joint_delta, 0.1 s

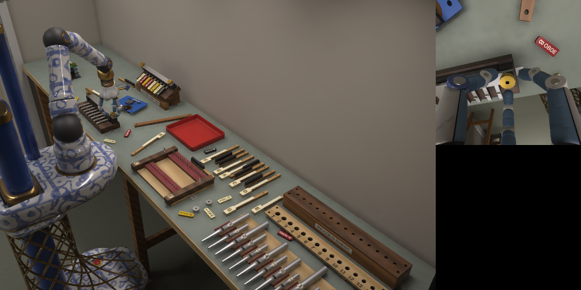R joints -71 33 -31 108 23 45 160, 363 322 87, 0 0 -100, -67 -74 0, 38, tips 0 -27 147, 23 13 147, -23 13 146. Torso joints 579. Base. Camera -303 -1464 1153, 48 67 -57, 81 -59 -2

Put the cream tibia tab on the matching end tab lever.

R492483489493487523510501t500500500i500500500m500500500 B500500500
